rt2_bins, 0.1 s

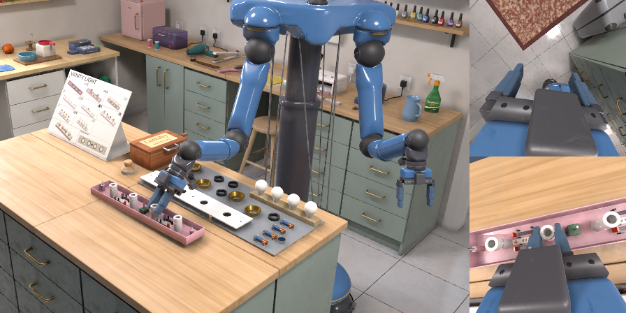R 574 -591 51, 49 -50 -72, -73 -68 -2, 28. L 547 302 59, 25 5 -97, 1 -100 -5, 94. Base. Camera 2180 -465 999, -90 7 -43, 6 100 4

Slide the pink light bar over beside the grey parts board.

0 128 142 128 128 128 128 201 128 128 128 128 128 128 0 128 128 128
